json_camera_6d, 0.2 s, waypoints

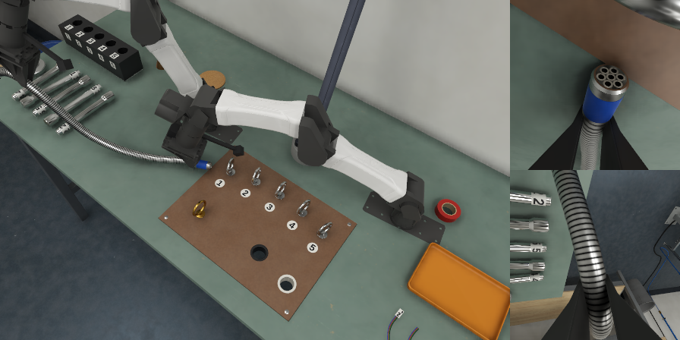R -536 -209 915, -46 60 65, -17 66 -73, 19. L -168 -21 1057, -41 42 81, -23 81 -54, 19. Camera 1695, 2 -57 -82
{"right": {"position": [-0.536, -0.209, 0.915], "rotation": [0.869, 0.451, 0.204, -0.171, 0.660, -0.731], "gripper": 0.019}, "left": {"position": [-0.168, -0.021, 1.057], "rotation": [0.881, 0.412, 0.232, -0.234, 0.807, -0.543], "gripper": 0.019}}

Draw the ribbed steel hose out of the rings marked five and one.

{"right": {"position": [-0.537, -0.209, 0.915], "rotation": [0.868, 0.452, 0.205, -0.171, 0.660, -0.732], "gripper": 0.009}, "left": {"position": [-0.168, -0.021, 1.057], "rotation": [0.881, 0.413, 0.233, -0.235, 0.806, -0.543], "gripper": 0.009}}
